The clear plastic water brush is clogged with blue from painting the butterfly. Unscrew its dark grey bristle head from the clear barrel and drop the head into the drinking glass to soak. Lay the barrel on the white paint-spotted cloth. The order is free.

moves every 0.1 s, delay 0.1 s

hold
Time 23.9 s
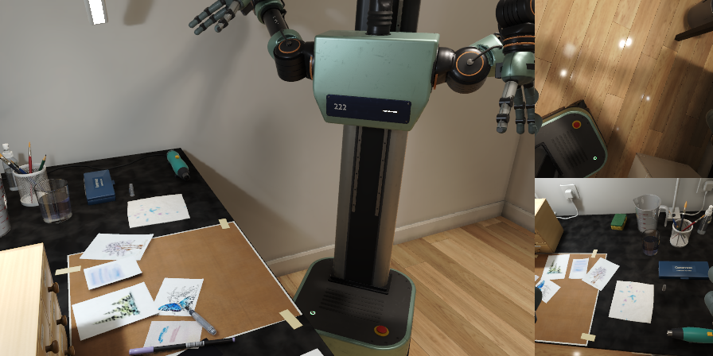C524 R461527539433558454447507585126t500425646i512574647m488574647e494513643 L627570467500595467428477434126t500575645i512426647m488426647e694510527

hold
L500499500
hold
hold
R500499501
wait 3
R499500498t500501500i500499500m500499500 L499500499501500501500t500499500i500501500m500501500
R495503489501498497500t500509500i500491500m500491500 L496502493504498505500t500491500i500509500m500509500
R491507478503496493500t500512500i500488500m500488500 L491503484509496509500t500488500i500512500m500512500
R484513462503494488500t500511500i500489500m500489500 L486506474515492515500t500489500i500511500m500511500
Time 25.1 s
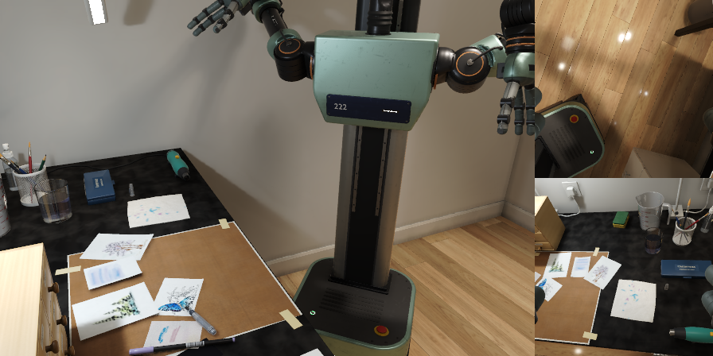C524 R460528537436561453446508584122t500430646i512569647m488569647e491512641 L626570465495596471431476432122t500570646i512431647m488431647e695512525

R478517451501494484500t500508499i500490499m500490499 L483509467519489520500t500491500i500511500m500511500
R475521444498494480500t500507500i500489500m500489500 L482512464521486525500t500493500i500511500m500511500
R475521444494496479500t500506500i500489500m500489500 L484512464520485526500t500494500i500511500m500511500
R473523447490498476500t500506500i500488500m500488500 L486511466519484527500t500494500i500511500m500511500
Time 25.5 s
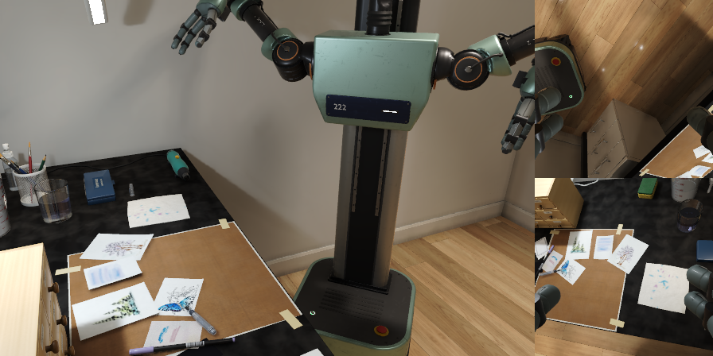C524 R451536515458575449443522579097t500441646i512555647m488555647e470508625 L618574451468594495451479415096t500559646i512445647m488445647e693513513

R472524450487500473500t500507500i500489497m500489497 L487511468518483527500t500494500i500511500m500511500
R471526452484503470500t500507500i500489493m500489493 L488510471516483527500t500493500i500511500m500511500
R471528454482505467500t500508500i500488487m500488487 L490510473515483527500t500492500i500511500m500511500
R474528459481506465500t500509498i500488486m500488486 L493510477514484527500t500491500i500512500m500512500
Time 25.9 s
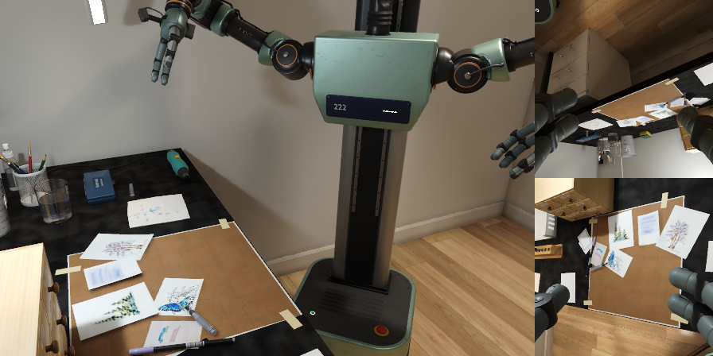C524 R440548492490575435461558572075t500449646i512541643m488541643e450521609 L612579437432573505481489402077t500552646i512457647m488457647e694524502

R477528463481506464500t500509494i500489490m500489490 L494509480514484527500t500491500i500512500m500512500
R482524469483506468500t500509491i500489495m500489495e486555483 L496507484512486525500t500491500i500512500m500512500
R484521474484507472500t500510488i500490499m500490499e492541487 L497506488510487523500t500491500i500507500m500507500
R486519476485508473500t500512489i500495500m500495500e496551485 L498505490510488522500t500489500i500506500m500506500e508548506
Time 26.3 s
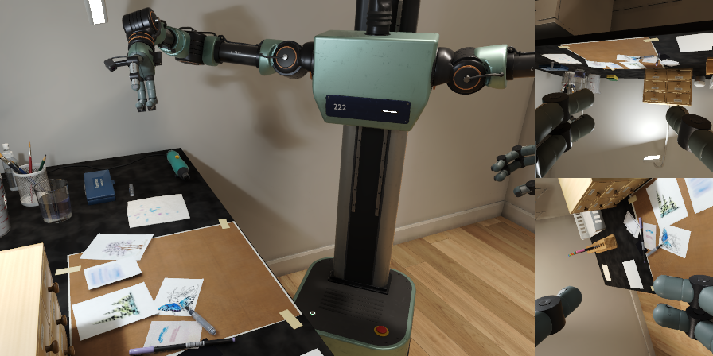C524 R431559476517554418504583555050t500460639i512527631m488527631e439548600 L609582428409542499504506400053t500541646i512471647m488471647e698540499

R485522473483509469500t500510492i500495500m500495500 L498505489511486525500t500488500i500504500m500504500e505546506
R483524469481510466500t500508496i500495500m500495500 L497505487512484526500t500488500e502542508
R482527468480511465500t500506499 L497506486512483526500t500493498i500508498m500508498e501551511
R485526468481512466500t500505500 L498507485512483526500t500497500i500501500m500501500
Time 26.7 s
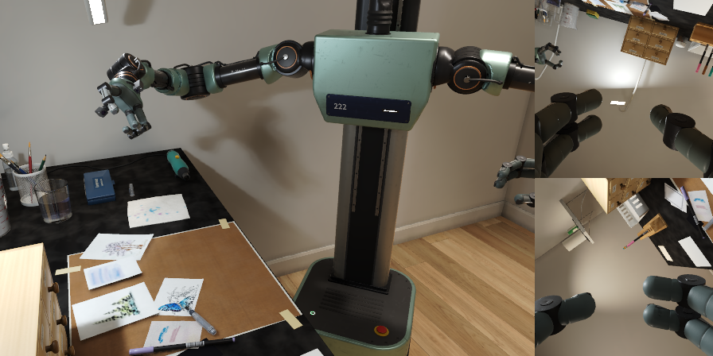C524 R424569463523521405551581530031t500472629i512520631m488520631e440574591 L608584422402507482520527406036t500528646i512475647m488475647e700561502

R487524469482514467500i500499500m500499500 L498506485513482526500t500498500
R488524468482515466500t500508497i500495498m500495498 L496506483514480526500
R490525467482517467500t500505500i500500499m500500499 L493506482515478523500
R492526467484518468500t500506498i500495498m500495498 L490504480516478518500
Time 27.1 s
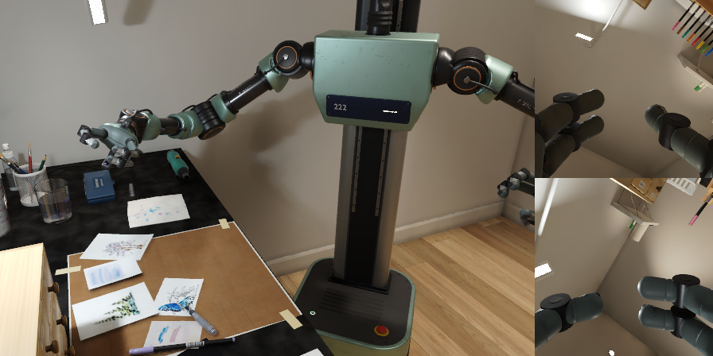C524 R418579449504487401588548498021t500479629i512517630m488517630e450600578 L606587414415477453529554421032t500525646i512476647m488476647e696586509

R495526466485520467500t500501501i500502501m500502501 L487503480517479513500
R499523467487521467500 L486501481516481508500
R503522468488522466500t500499501 L486499483516483503500
R507520469489522465500 L487497485516485499500
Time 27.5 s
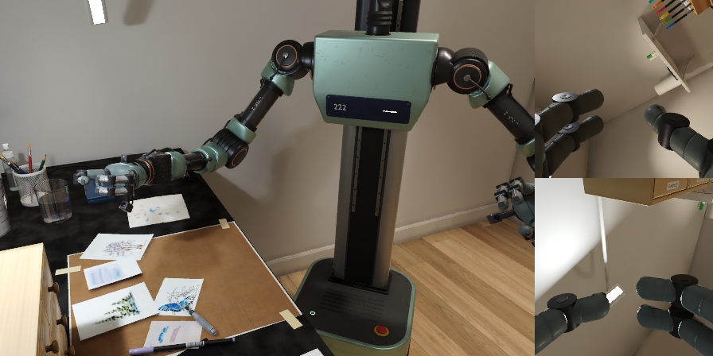C524 R416590434465475410594497465019t500481629i512517630m488517630e469616560 L601588404437478425537576447031t500525646i512476647m488476647e684607514

R511519471492521464500 L489496488516488497500
R515519473494519462500 L490495490517490496500
R518517476496517461500 L490494491518492495500
R520516477498514460500 L487494492520495496500
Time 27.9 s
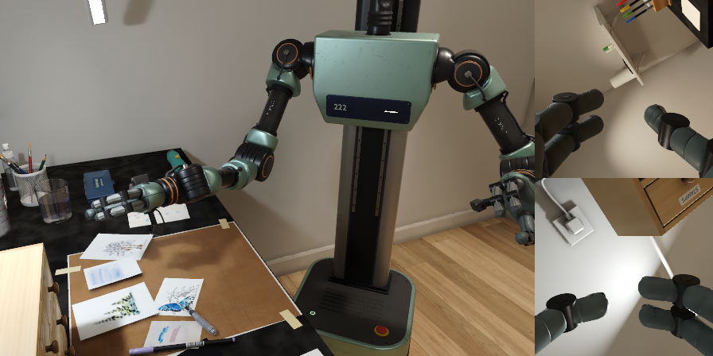C524 R420599422432495427564448444020t500481629i512518631m488518631e489619539 L597587398451500413547584474032t500525646i512476647m488476647e671616509

R522515477500511459500 L480494493523499499500
R523515479502507460500 L472493494525505501500
R525513482502503461500 L462490496526511502500
R525512485503501463500 L455488497525515502500
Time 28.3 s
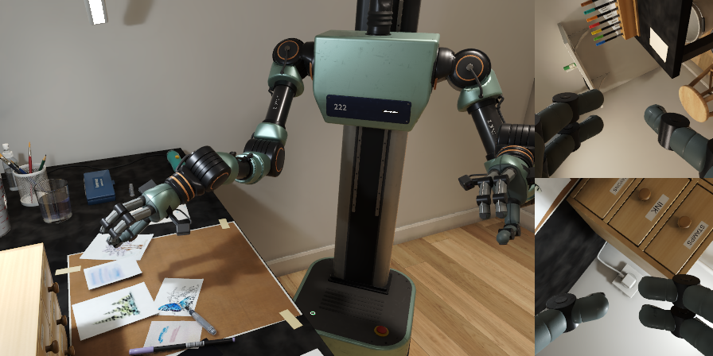C524 R430607412432538438515424437020t500481629i512518631m488518631e496609522 L587585394449530419548588502032t500525646i512476647m488476647e653619495

R526510487504499464500 L449486498524518502500
R527508490505496465500 L447486498522519501500
R528508494505495465500 L447487499520519499500
R529507497504495465500 L448489500517518497500
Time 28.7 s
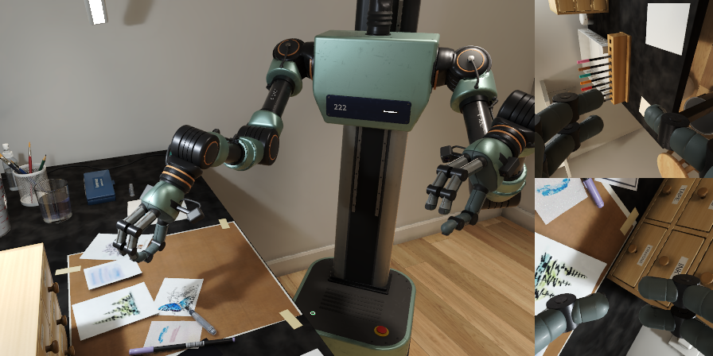C524 R443612407462571440478431431020t500481629i512518631m488518631e493597513 L564580393430551449548585520032t500525646i512476647m488476647e629609477

R530506500504494466500 L450491502515515495500
R530505502503494466500 L452492504513513494500
R530505504503495466500 L454492506511512494500
R527505505503497469500 L461494506508509494500
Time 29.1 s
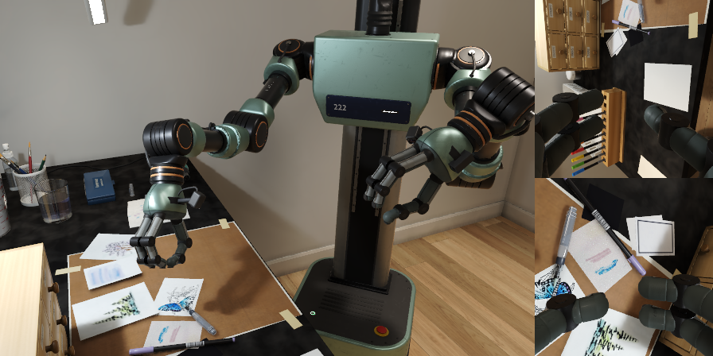C524 R457616406506583444454453425020t500481629i512518631m488518631e485586510 L542577394426564479559577525032t500525646i512476647m488476647e608591467

R523503505502498474500 L470495505505506495500
R517501504501499482500 L481496503503504497500
R509500503501499492500 L492498502
hold
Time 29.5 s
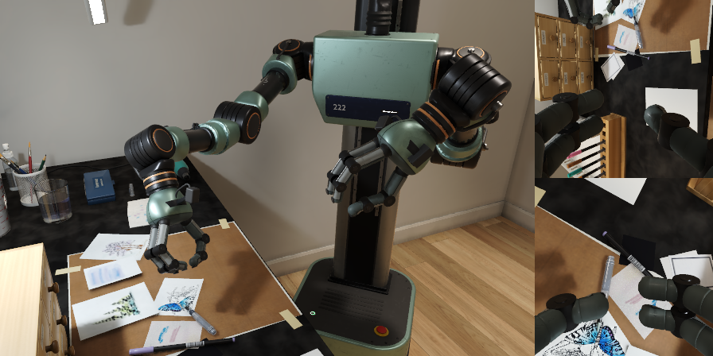C524 R466617408535578448443473422020t500481629i512518631m488518631e481580510 L530576396429570490566571525032t500525646i512476647m488476647e598577465

R501498502500500500500
R501498502
hold
hold
hold
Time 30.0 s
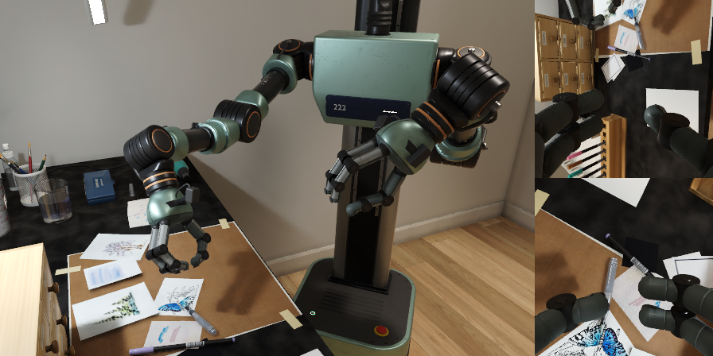C524 R466617408535578448443474422020t500481629i512518631m488518631e481579510 L530576396429569490566571525032t500525646i512476647m488476647e597577465

R502498503 L502498501
hold
R502498503
hold
R501499502
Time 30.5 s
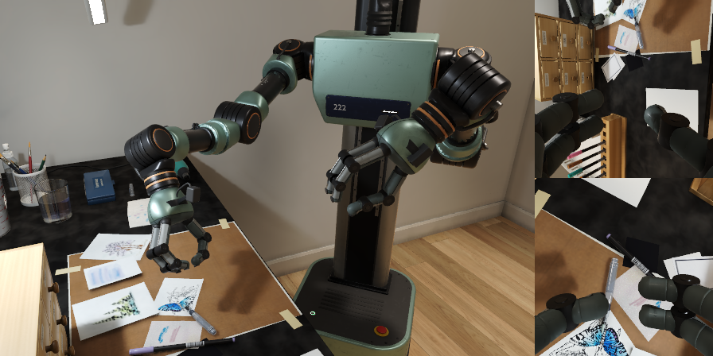C524 R466617408535578448443473422020t500481629i512518631m488518631e481580510 L531576396429569490566571525032t500525646i512476647m488476647e598577465

hold
R501501501 L501501501
R501507502e500506499 L501508501e500506499
R501515502e500515499 L501516501e500515499
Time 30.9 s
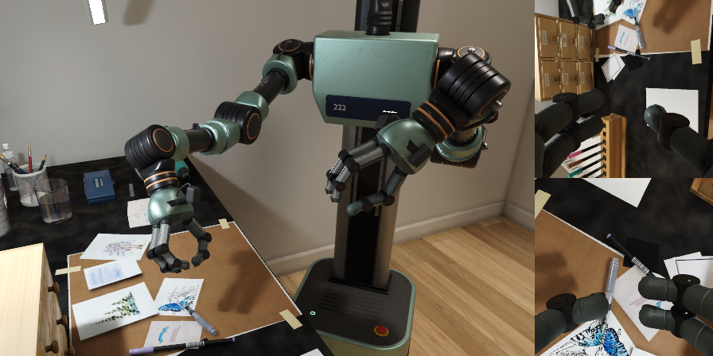C524 R466618408535578448443473422020t500481629i512518631m488518631e481580510 L531576396429569490566571525032t500525646i512476647m488476647e598577465

R501524502e500520499 L501523501e500522500
R501524501e500518499 L500524501e500522500
R501522502e500518499 L501523501e500521500
R501518501e500517499 L501519502e500518499
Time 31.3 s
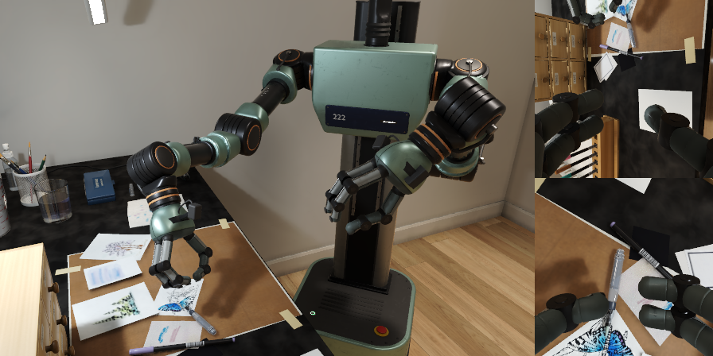C524 R466627408535578448443474422020t500481629i512518631m488518631e481589510 L531585396429569490566571525032t500525646i512476647m488476647e598586465

R501519502e500518499 L501520502e500519499
R501517501e500517499 L500518501e499517499
R501513502e499516498 L500513501e499514498
hold
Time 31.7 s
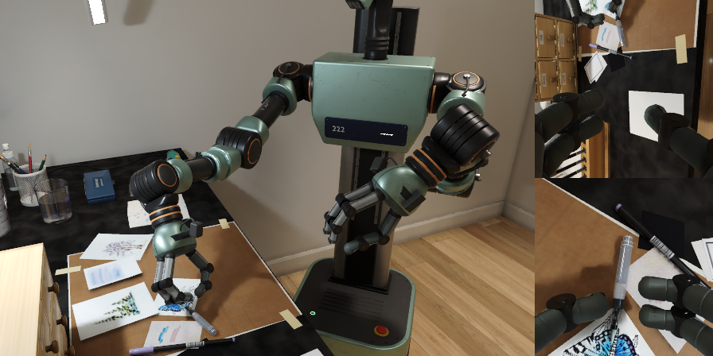C524 R466636408535578448443473422020t500481629i512518631m488518631e481598510 L531594396429569490566571525032t500525646i512476647m488476647e598595465

hold
hold
hold
R501500501
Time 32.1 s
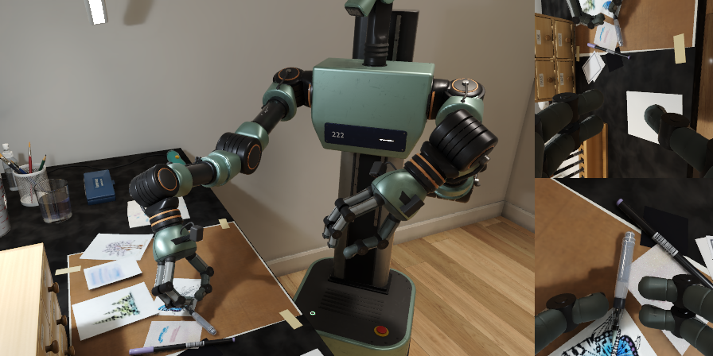C524 R466637408535578448443473422020t500481629i512518631m488518631e481601510 L531595396429569490566571525032t500525646i512476647m488476647e598597465

R501500501
R501502501
R501504501
R501504501499501500500
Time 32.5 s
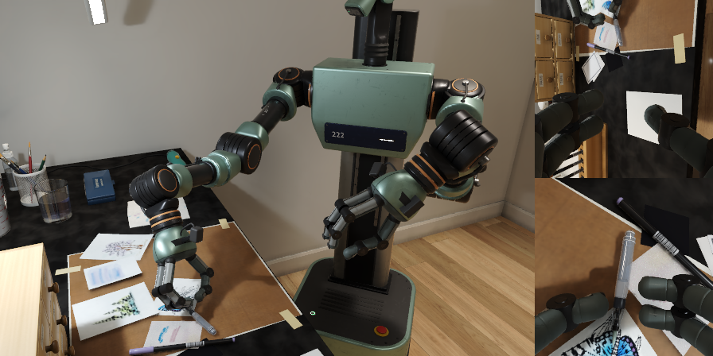C524 R466638408535578448443474422020t500481629i512518631m488518631e481600510 L531595396429569490566571525032t500525646i512476647m488476647e598597465

R501504501 L501499501
R501505501
R501504501
R501504501
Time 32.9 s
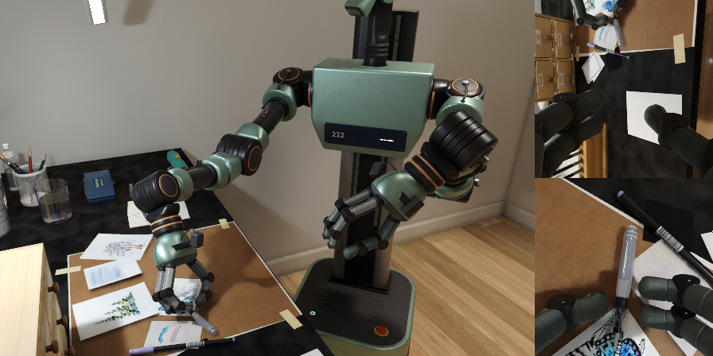C524 R466640408535578447442473423020t500481629i512518631m488518631e481602510 L531595396429569490566571525032t500525646i512476647m488476647e598597465

R501505502
R501504502
R501499502
Rt500499501
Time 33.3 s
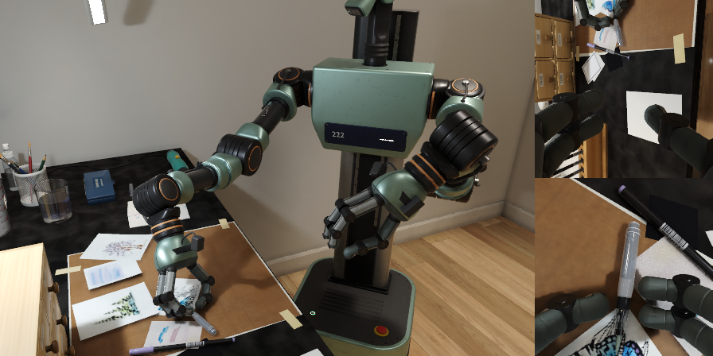C524 R466642408535577447443473423020t500481629i512518631m488518631e481602510 L531595396429569490566571525032t500525646i512476647m488476647e598597465

hold
hold
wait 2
Rt500503500i500497500m500497500
Rt500505500i500495500m500495500
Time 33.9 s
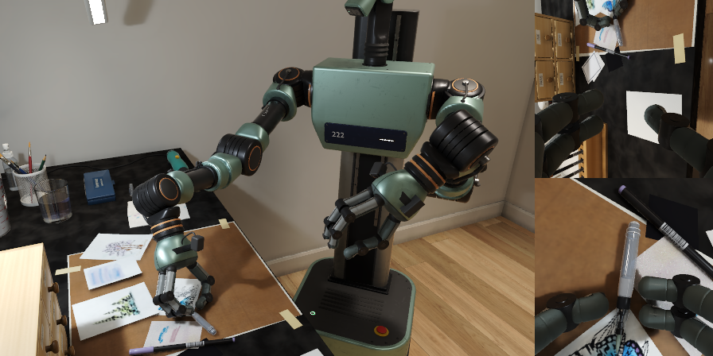C524 R466642408535578447443473423020t500481629i512518631m488518631e481602510 L531595396429569490566571525032t500525646i512476647m488476647e598597465

Rt500505500
Rt500504500i500495500m500495500
Rt500503500i500495500m500495500
Rt500503500i500495500m500495500
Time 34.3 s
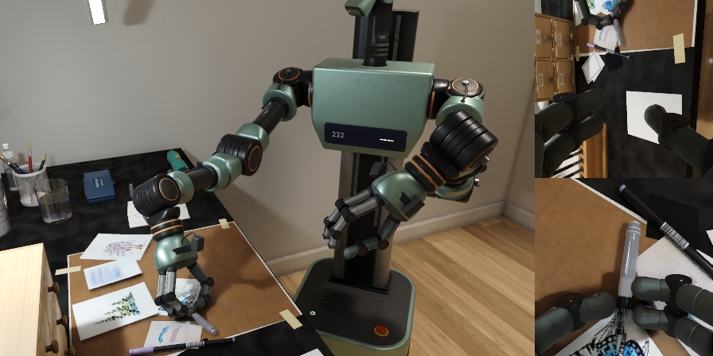C524 R466642408535578447443473423010t500486629i512513631m488513631e481602510 L531595396429569490566571525032t500525646i512476647m488476647e598597465

Rt500503500i500495500m500495500
Rt500504500i500495500m500495500
Rt500501500i500495500m500498500
Rt500502498i500499499m500498498
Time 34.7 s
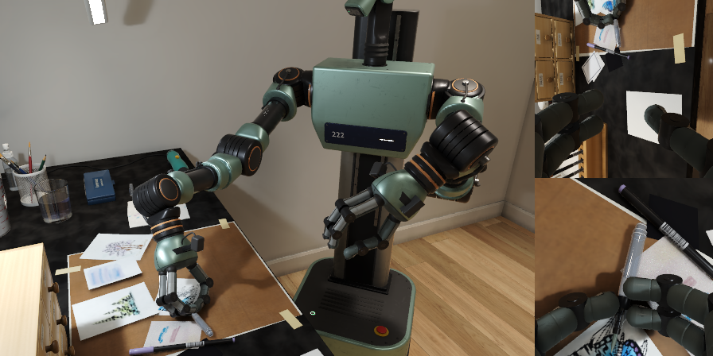C524 R466642408535577447443473423003t500488630i512507631m488509631e481602510 L531595396429569490566571525032t500525646i512476647m488476647e598597465

Rt500505495i500498497m500495496
Rt500508494i500497496m500493495
hold
Ri500496499m500491496
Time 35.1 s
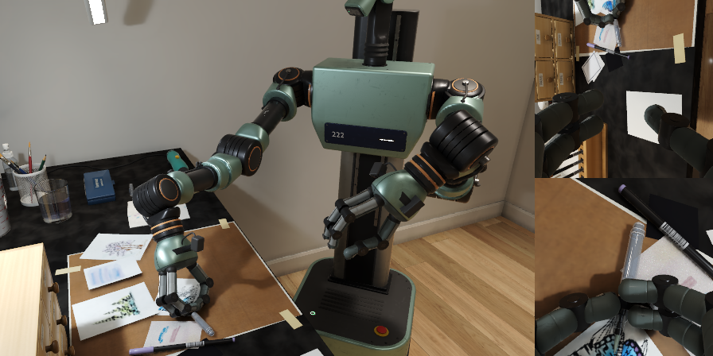C524 R466642408535578447443473423001t500489629i512504628m488510631e481602510 L531596396429569490566571525032t500525646i512476647m488476647e598597465

Rt500505497i500499501m500492497
Rt500503499i500502502m500494498
Rm500494497
hold
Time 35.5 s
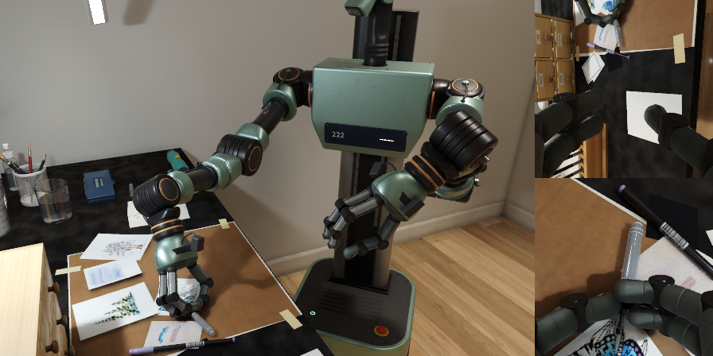C524 R466642408535577447443473423000t500489630i512503628m488509631e481602510 L531595396429569490566571525032t500525646i512476647m488476647e598597465

Rt500504498i500500501m500494497
hold
R501497502
R501490502
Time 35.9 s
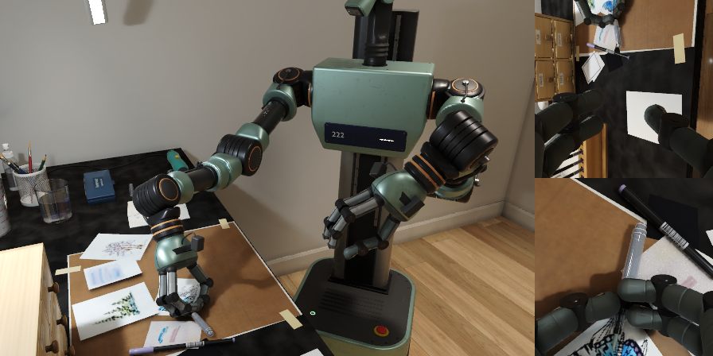C524 R466642408535578447443473423001t500489630i512504629m488509631e481602510 L531595396429569490566571525032t500525646i512476647m488476647e598597465

R502480501
R510465499502502498500
R522456498505505496500
R537459495507509493500
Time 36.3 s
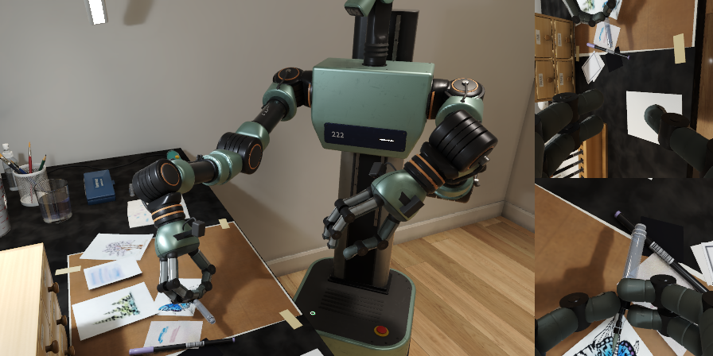C524 R469631407535578448440476424001t500489630i512504629m488509631e482600510 L531595396429569490566571525032t500525646i512476647m488476647e598597465

R550465493509513488500 L500500501
R555473495511514484500 L495505500
R557475496511514481500 L488511500
R556476498512514478500 L483515500
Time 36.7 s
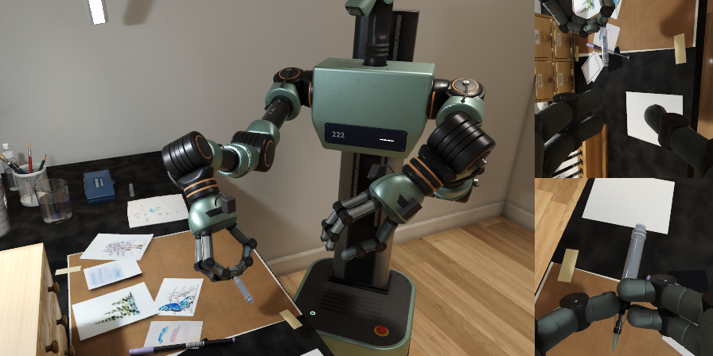C524 R490618405540578452425499434001t500489630i512504629m488509631e490597505 L529597396429569490566571525032t500525646i512476647m488476647e597597465

R552478500512512478500 L482516499
R542482501510509481500 L486513500
R529488502507506486500 L492507500
R515493502504503493500 L496503501
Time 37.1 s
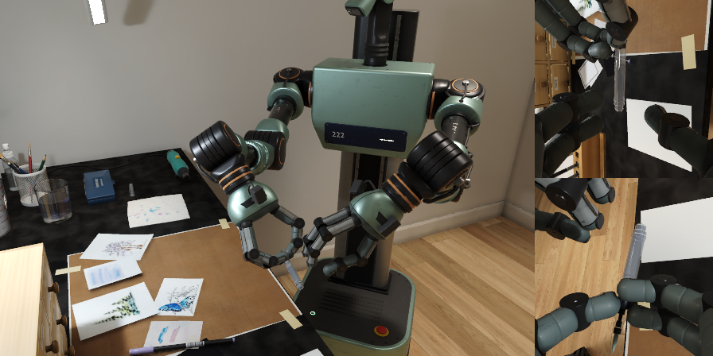C524 R510609405555572457419531450001t500489630i512504629m488509631e498596502 L522604395429569490566571525032t500525646i512476647m488476647e594597466

hold
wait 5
R500499501
L500499502
hold
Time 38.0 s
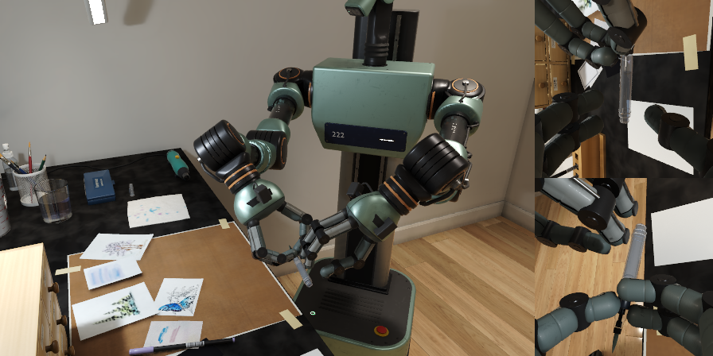C524 R513609405557571458420535452001t500489630i512504629m488509631e499595502 L522604395429569490566571525032t500525646i512476647m488476647e593597467

hold
hold
L495504500499499500500t500494500i500506500m500506500
L490510499498497499500
L489511500498497499500t500494500
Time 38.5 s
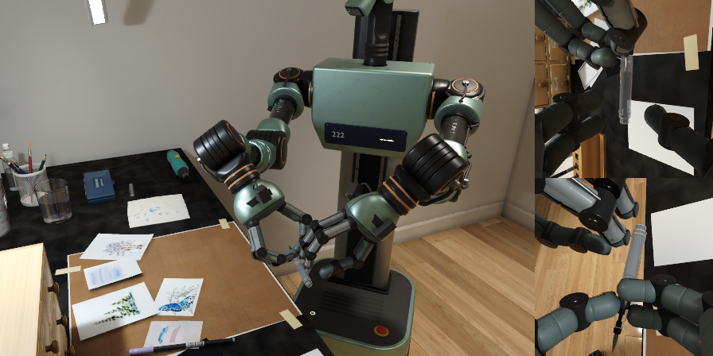C524 R513608405557571458420535452001t500489630i512504629m488509631e498595502 L521605395429569489565571525030t500524646i512477647m488477647e593598467

L491508500t500494500i500506500m500506500
L495504500499499500500t500494500i500506500m500506500
Lt500494500i500506500m500506500
Lt500494500i500506500m500506500
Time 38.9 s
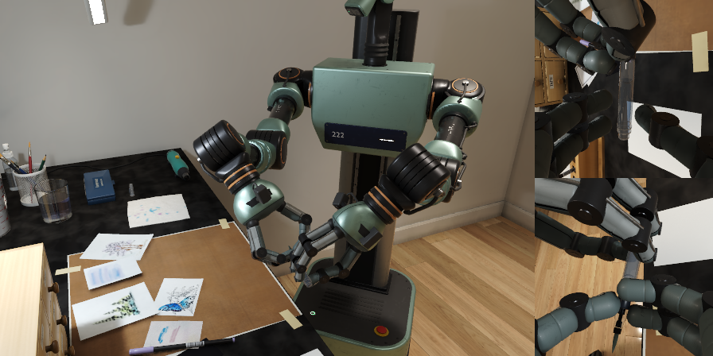C524 R512609405557571458420535452001t500489630i512504629m488509631e498595502 L517609394430570486565571526015t500516646i512484647m488484647e591598469

Lt500494500i500506500m500506500
Lt500499500i500503500m500501500
Lt500496498i500503498m500503498
Rt500503498m500495498 Lt500493496i500505497m500505497
